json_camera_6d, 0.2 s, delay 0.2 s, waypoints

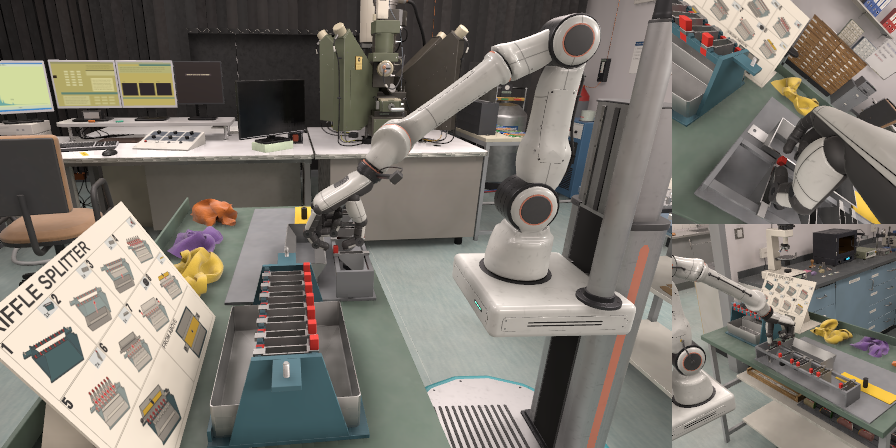R -1 62 1049, -1 93 36, -100 2 -8, 14, tips 24 42 155, 25 92 157, 9 61 105, -14 57 94, -31 55 84. Base. Camera 509, 1 -94 -35
{"arm": {"position": [-0.001, 0.062, 1.049], "rotation": [0.083, 0.355, -0.931, -0.997, 0.024, -0.079], "gripper": 0.014, "thumb": [0.024, 0.042, 0.155], "index": [0.025, 0.092, 0.157], "middle": [0.009, 0.061, 0.105], "ring": [-0.014, 0.057, 0.094], "little": [-0.031, 0.055, 0.084]}, "base": [0.000, 0.000, 0.000]}

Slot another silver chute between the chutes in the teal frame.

{"arm": {"position": [-0.001, 0.071, 1.053], "rotation": [0.078, 0.357, -0.931, -0.997, 0.021, -0.076], "gripper": 0.007, "thumb": [0.024, 0.045, 0.154], "index": [0.025, 0.086, 0.157], "middle": [0.009, 0.062, 0.105], "ring": [-0.014, 0.057, 0.094], "little": [-0.030, 0.055, 0.083]}, "base": [0.000, 0.001, 0.000]}
